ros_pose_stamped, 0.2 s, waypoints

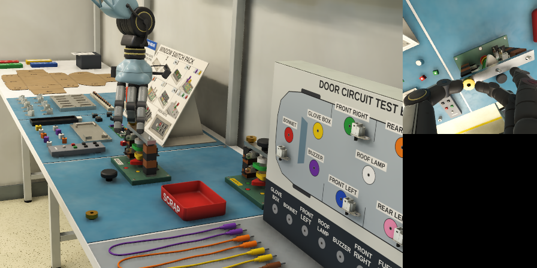R 665 164 128, -6 -8 -99, -54 -84 10, 22, tips 0 -25 158, 30 95 176, 0 20 161, -30 96 176. Base. Camera -37 -1268 564, 52 80 -28, 84 -54 4
pose: {position: {x: 0.6649, y: 0.1639, z: 0.1283}, orientation: {x: 0.958, y: -0.283, z: -0.016, w: 0.047}}
gripper: {position: 0.0216}
thumb: {thumb_x: 0.0000, thumb_y: -0.0250, thumb_z: 0.1578}
index: {index_x: 0.0303, index_y: 0.0953, index_z: 0.1762}
middle: {middle_x: 0.0000, middle_y: 0.0199, middle_z: 0.1606}
ring: {ring_x: -0.0303, ring_y: 0.0957, ring_z: 0.1763}
base: {forward: 0.0000, left: 0.0000, turn_left: 0.000}

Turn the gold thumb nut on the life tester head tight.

pose: {position: {x: 0.6652, y: 0.1648, z: 0.1269}, orientation: {x: 0.958, y: -0.282, z: -0.017, w: 0.048}}
gripper: {position: 0.0367}
thumb: {thumb_x: 0.0000, thumb_y: -0.0346, thumb_z: 0.1583}
index: {index_x: 0.0303, index_y: 0.1088, index_z: 0.1692}
middle: {middle_x: 0.0000, middle_y: 0.0291, middle_z: 0.1606}
ring: {ring_x: -0.0303, ring_y: 0.1092, ring_z: 0.1688}
base: {forward: 0.0001, left: 0.0000, turn_left: -0.001}
